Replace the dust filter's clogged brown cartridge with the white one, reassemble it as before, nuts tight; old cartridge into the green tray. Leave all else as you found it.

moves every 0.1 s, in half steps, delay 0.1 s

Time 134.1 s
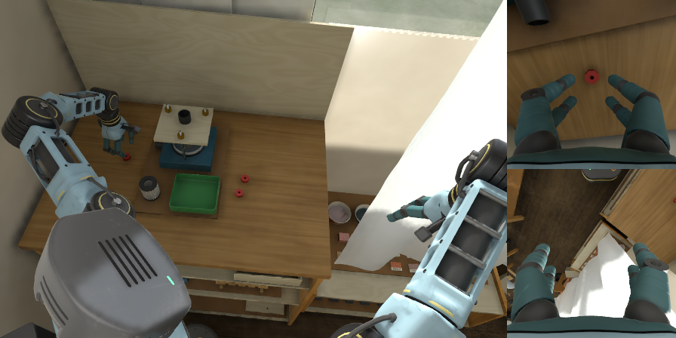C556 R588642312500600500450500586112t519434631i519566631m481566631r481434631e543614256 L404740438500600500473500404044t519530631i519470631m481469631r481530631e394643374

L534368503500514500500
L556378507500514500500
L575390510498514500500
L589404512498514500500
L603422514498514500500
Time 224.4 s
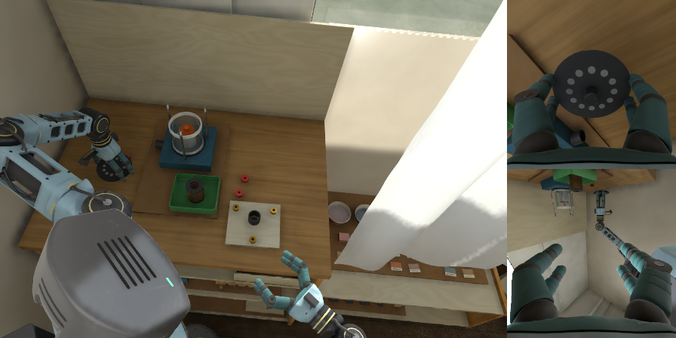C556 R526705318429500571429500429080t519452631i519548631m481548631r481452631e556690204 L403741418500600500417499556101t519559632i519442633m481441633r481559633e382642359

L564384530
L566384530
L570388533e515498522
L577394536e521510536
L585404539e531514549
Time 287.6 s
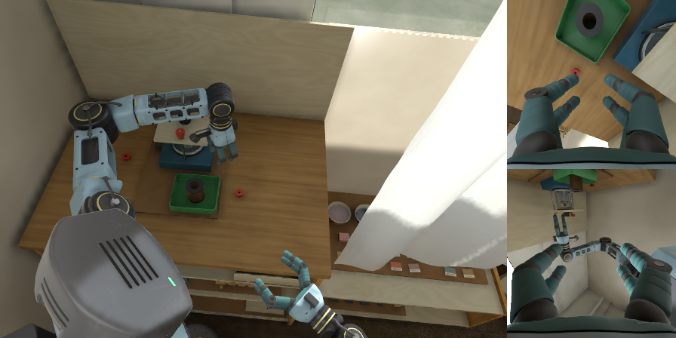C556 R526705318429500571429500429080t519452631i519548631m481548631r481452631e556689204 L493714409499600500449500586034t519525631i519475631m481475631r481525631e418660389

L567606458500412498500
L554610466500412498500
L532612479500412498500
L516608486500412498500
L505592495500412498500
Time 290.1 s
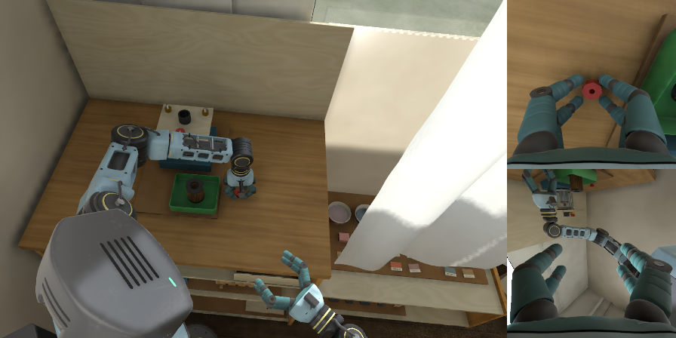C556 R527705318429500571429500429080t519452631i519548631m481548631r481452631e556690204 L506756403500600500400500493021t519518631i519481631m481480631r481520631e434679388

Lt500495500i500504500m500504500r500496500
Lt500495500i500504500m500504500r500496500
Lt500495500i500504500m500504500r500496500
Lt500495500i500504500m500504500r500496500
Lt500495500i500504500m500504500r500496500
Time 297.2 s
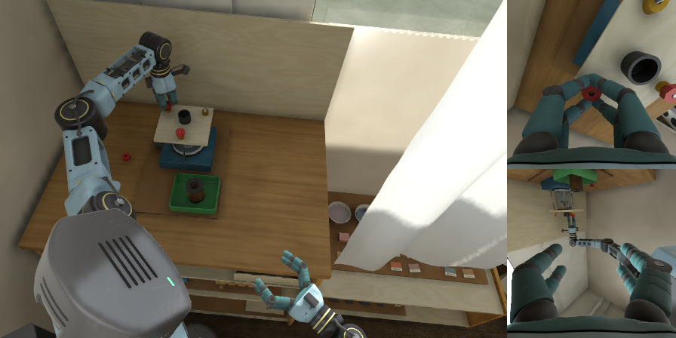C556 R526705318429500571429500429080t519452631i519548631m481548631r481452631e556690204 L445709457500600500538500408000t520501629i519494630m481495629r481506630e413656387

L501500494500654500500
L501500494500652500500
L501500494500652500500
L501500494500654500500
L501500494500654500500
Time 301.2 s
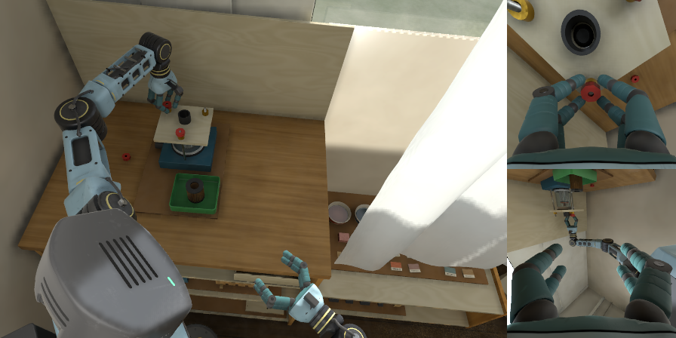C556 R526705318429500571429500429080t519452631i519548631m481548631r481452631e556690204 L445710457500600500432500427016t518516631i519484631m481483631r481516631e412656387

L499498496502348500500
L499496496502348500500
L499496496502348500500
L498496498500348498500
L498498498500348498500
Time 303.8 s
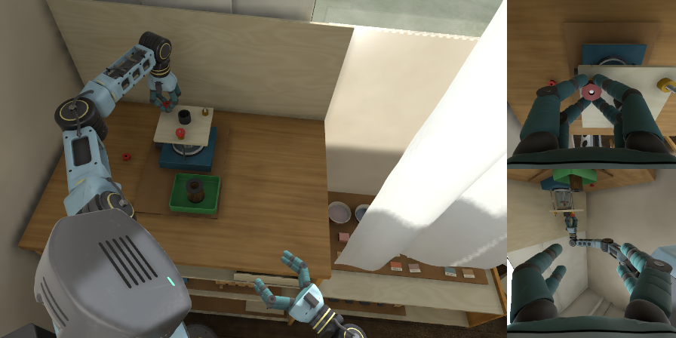C556 R526705318429500571429500429080t519452631i519548631m481548631r481452631e556690204 L445709457500600500598500481004t519509631i519489631m481492632r481508632e412656387

L499498496500652500500t499486493i500522488m500522487r500478487
L499498496500652500500i500520489r500479488
L501496496500652500500i500519490m500519489
L501496494500652500500m500519489
L501496494500652498500
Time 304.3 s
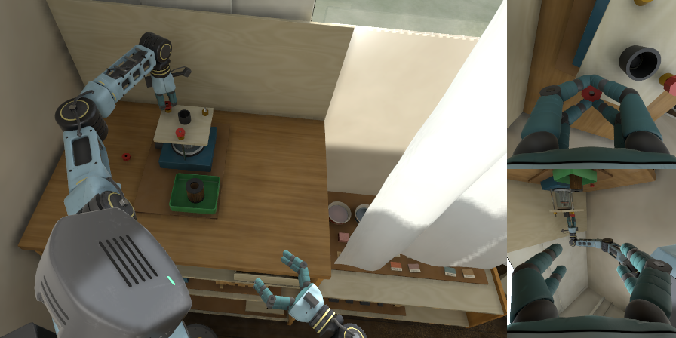C556 R526705318429500571429500429080t519452631i519548631m481548631r481452631e556690204 L445710457499600500527500404000t519503628i519494629m481496630r481506630e413657387

L499496494500652500500r500481489
L499496494500652500500
L499496494500652500500
L499496494500652500500
L499496494500652500500
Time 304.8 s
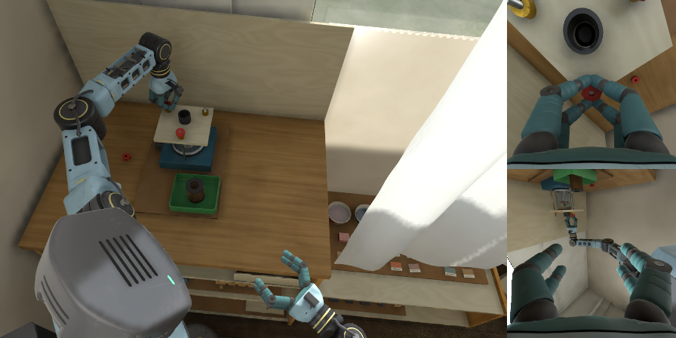C556 R526705318429500571429500429080t519452631i519548631m481548631r481452631e556690204 L445710457500600500426500433000t519503628i519494629m481497629r481506630e412656387

L499496494500652500500
L499496494500652500500
L499496494500652500500
L499496494500652500500
L499496494500652500500
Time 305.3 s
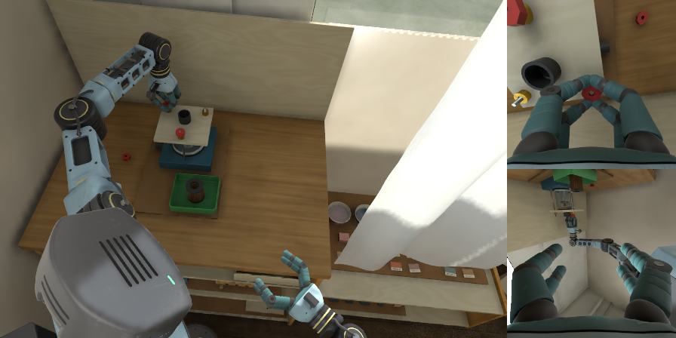C556 R526705318429500571429500429080t519452631i519548631m481548631r481452631e556690204 L445710457500600500407501537000t519503628i519494629m481497629r481506630e412656387

L499496494502652500500
L499496496502652500500
L499496496502652500500
L499496496500644500500
L499496496500602500500
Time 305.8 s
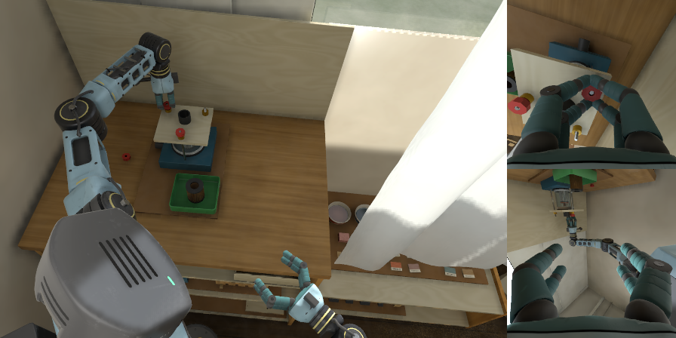C556 R526705318429500571429500429080t519452631i519548631m481548631r481452631e556690204 L445710457500600500492500600000t519503628i519494629m481497629r481506630e412656387

L499496496500556500500
hold
Lt499495498i500512494m500511494r500487493
hold
hold
hold
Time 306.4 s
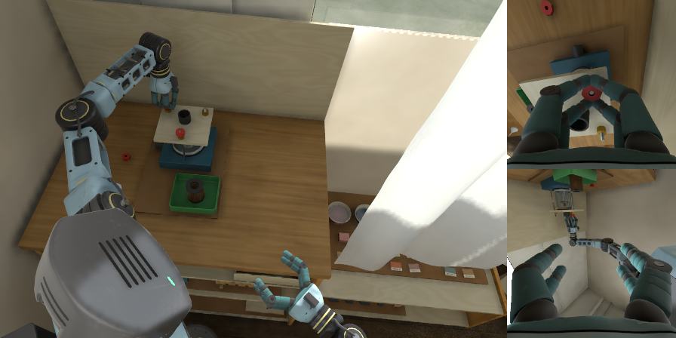C556 R526705318429500571429500429080t519452631i519548631m481548631r481452631e556690204 L445710457500600499526500596000t519504629i519494629m481496630r481506630e413657387

hold
L499494496
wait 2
L499494496502498500500
L499494494502496500500t499499499i500507497m500506496r500492496
L499494494500494500500t499507501i500498500m500496500r500502499
L499496496500486500500t499512502i500491501m500489501r500509501
L499496496500450500500t499511502i500490501m500488501r500510501
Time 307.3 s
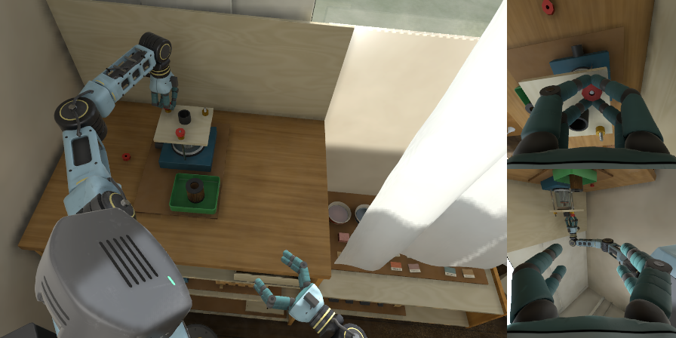C556 R526705318429500571429500429080t519452631i519548631m481548631r481452631e556690204 L445710457500600500524500597000t519507629i519492630m481494630r481508630e412656387

L499496494500408500500t499509501i500490501m500489501r500510501
L499498494500374500500t500504501i500495501r500505501
L499498496500358500500t500501500i500499500m500499500r500501500
L498498498500352500500t500499500i500501500m500501500r500499500
L499498496500350500500
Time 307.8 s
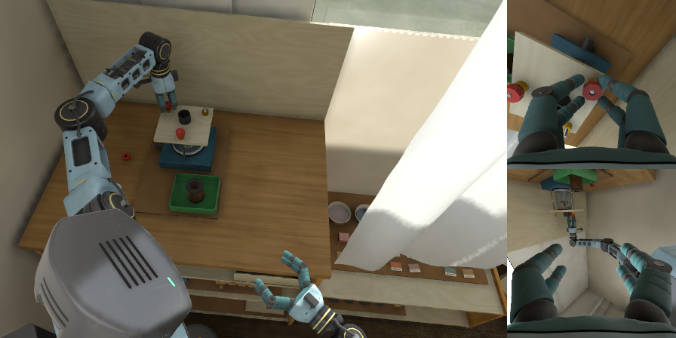C556 R526705318429500571429500429080t519452631i519548631m481548631r481452631e556690204 L445709457500600500452500588019t518517631i519483631m481483631r481517631e412657387

L499498496500348500500
L499498496500348500500
L499498496500348500500
L499498496500348500500
L499498496502348500500
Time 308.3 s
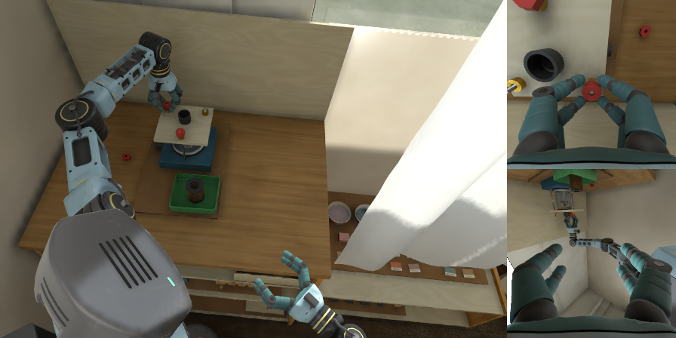C556 R526705318429500571429500429080t519452631i519548631m481548631r481452631e556690204 L445709457500600500400500496017t518516631i519484631m481484631r481516631e413657387

L499498496502348500500
L499498496500348500500
L499498496500348498500
L499498496500348498500
L499498496500348500500
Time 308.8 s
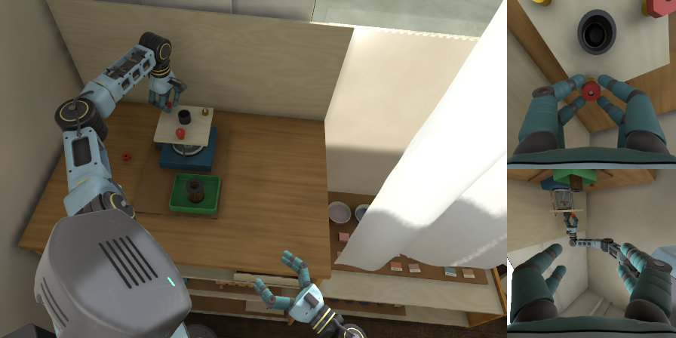C556 R526705318429500571429500429080t519452631i519548631m481548631r481452631e556690204 L445709457500600500450500414017t518516631i519484631m481484631r481516631e413657387

L499498496500348500500
L499498496500348500500
L499498496502348500500
L499498496502348500500
L499498496500348500500
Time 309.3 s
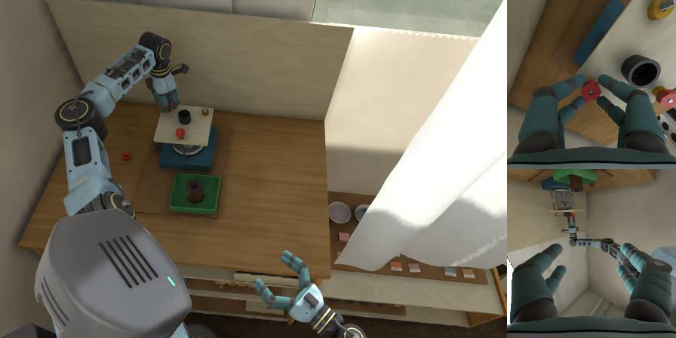C556 R526705318429500571429500429080t519452631i519548631m481548631r481452631e556690204 L445709457500600500564500423017t518516631i519484631m481484631r481516631e412657387

L499498496500348500500
L499498496500348500500
L499498496500348500500
L499498496500348500500
L499498496500356500500
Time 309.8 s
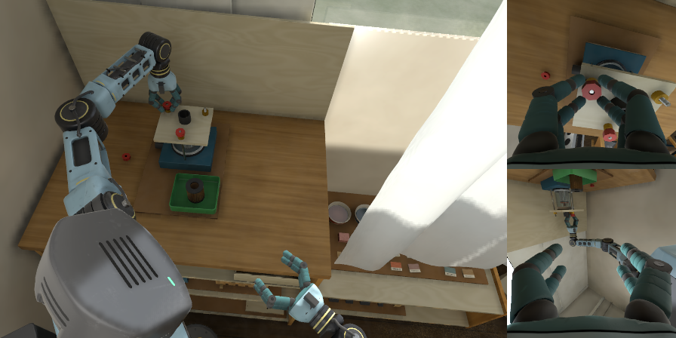C556 R526705318429500571429500429080t519452631i519548631m481548631r481452631e556690204 L445709457500600499597500524017t518516631i519484631m481484631r481516631e412657387

L499498496500398500500
L499498496500446500500
hold
hold
hold
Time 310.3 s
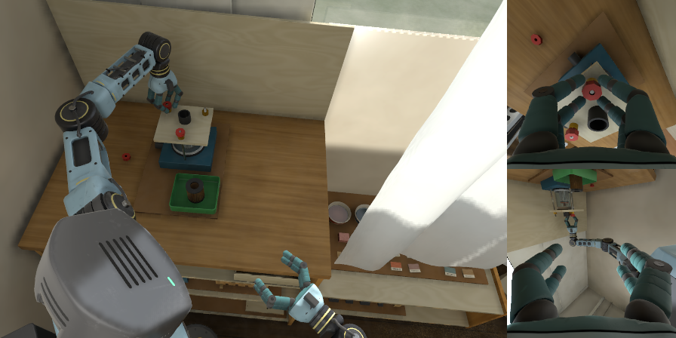C556 R526705318429500571429500429080t519452631i519548631m481548631r481452631e556690204 L445709457500600499570500572017t518516631i519484631m481484631r481516631e413657387

hold
L499498496502502500500t500495500i500504500m500504500r500495500
L501498496502510500500
L499498496500550500500t500495500i500504500m500504500r500495500
L501498496500596500500t500495500i500504500m500504500r500495500
L499498496500630500500t500495500i500505500m500504500r500495500
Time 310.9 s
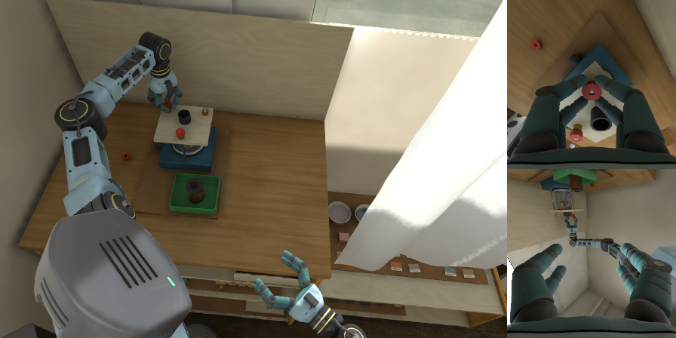C556 R526705318429500571429500429080t519452631i519548631m481548631r481452631e556690204 L445709457500600500580500561008t518511631i519487631m481488631r481512631e412657387

L499498496500646500500t500495500m500504500r500495500
L499498494500650500500t500496500i500505500m500505500r500500499
L499498494500652500500i500499500m500505500r500500499
L499498496500652500500m500506500
L499498496500652500500t499496498i500507497m500506497r500493498
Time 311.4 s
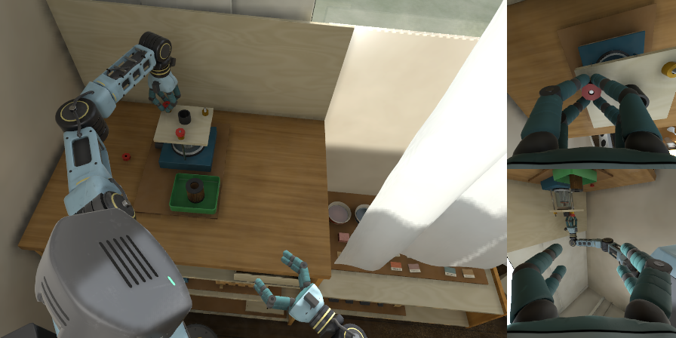C556 R527705318429500571429500429080t519452631i519548631m481548631r481452631e556690204 L445709457500600500596500471000t519506632i519490632m481491632r481510631e413657387

L499500496500652500500t499491495i500517493m500514492r500484493
L499500496500652500500t499486492i500523488m500521487r500477488
L499498496500652498500i500523488m500521488r500478488
L499498496500652498500t499487493m500519489
L499496496500652500500
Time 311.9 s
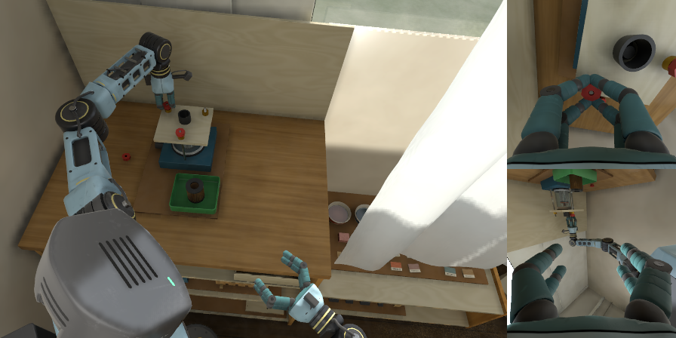C556 R526705318429500571429500429080t519452631i519548631m481548631r481452631e556690204 L445710457500600500505500400000t519502629i519494630m481494630r481506630e413657387

L499496494500652500500
L499496494500652500500
L499496494500652500500
L499496494500652500500
L499496494500652500500
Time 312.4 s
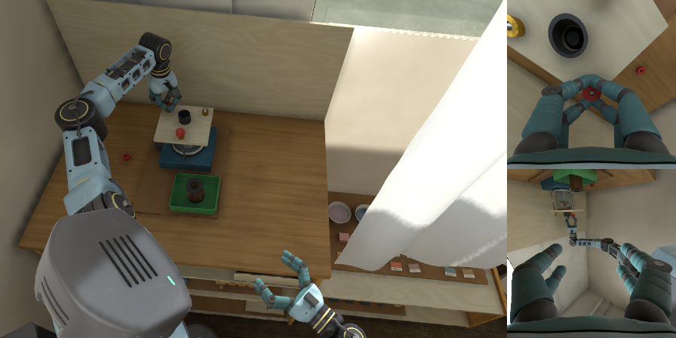C556 R526705318429500571429500429080t519452631i519548631m481548631r481452631e556690204 L445710457500600500413500451000t520501628i519494630m481495630r481506630e412657387

L499496494500652500500
L499496494500652500500
L499496494500652500500
L499496496500652500500
L499496496500652500500
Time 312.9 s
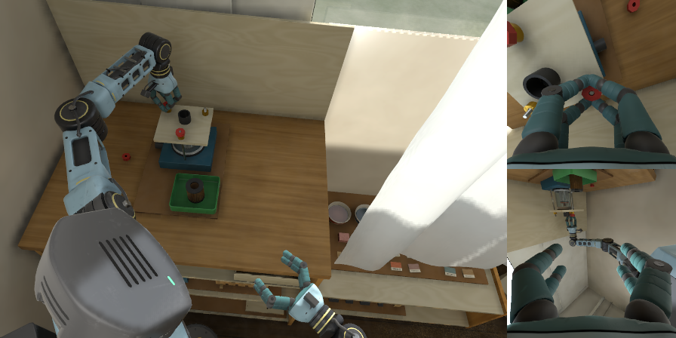C556 R526705318429500571429500429080t519452631i519548631m481548631r481452631e556690204 L445710457500600500417500556000t520501628i519494630m481495630r481506630e412657387

L499496496500652500500
L499496496500652500500
L499496494500644500500
L499496494502604500500
L499496494502556500500
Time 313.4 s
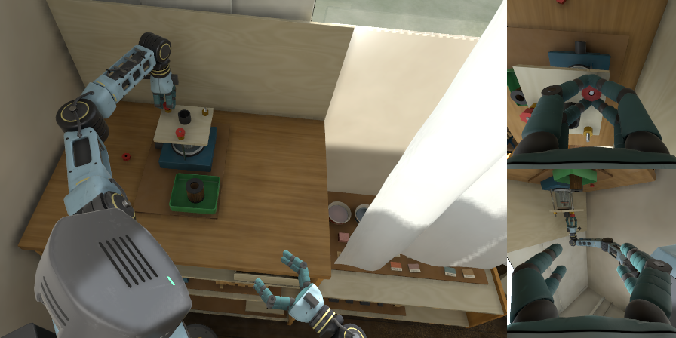C556 R526705318429500571429500429080t519452631i519548631m481548631r481452631e556690204 L445710457500600499511501599000t520501628i519494630m481495630r481506630e413658387

hold
Lt499495498i500513493m500513494r500486493
hold
L499496496500500500500
Lt499494497
hold
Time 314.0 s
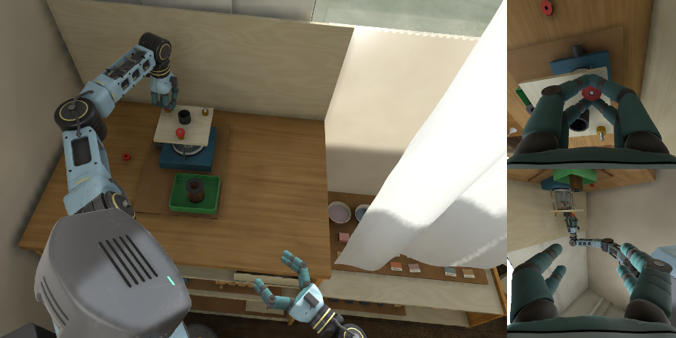C556 R526705318429500571429500429080t519452631i519548631m481548631r481452631e556690204 L445710457500600500526500597000t520501629i519494630m481494630r481507630e412657387

hold
hold
L499498496500498500500t499496498i500512494m500511494r500487494
L499498496500496500500t499503500i500503498m500503498r500496498
L499498496500494500500t499512501i500494500m500493500r500506500
L499498496500488500500t499514502i500491501m500490501r500509501
